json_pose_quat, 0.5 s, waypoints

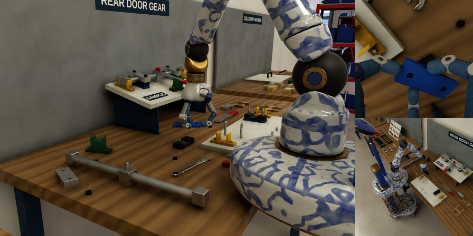R 434 -119 80, 2 0 -100, 91 41 2, 42, tips 0 -28 132, 26 14 132, -26 14 132. Base. Camera -27 742 376, 50 -82 -26, -85 -52 0
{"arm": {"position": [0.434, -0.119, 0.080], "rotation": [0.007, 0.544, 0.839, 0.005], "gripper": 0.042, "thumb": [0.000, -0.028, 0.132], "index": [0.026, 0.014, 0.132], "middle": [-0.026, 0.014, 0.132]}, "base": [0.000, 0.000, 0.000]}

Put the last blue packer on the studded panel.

{"arm": {"position": [0.358, -0.282, 0.083], "rotation": [0.008, 0.711, 0.703, 0.000], "gripper": 0.028, "thumb": [0.000, -0.026, 0.131], "index": [0.017, 0.012, 0.128], "middle": [-0.018, 0.012, 0.129]}}
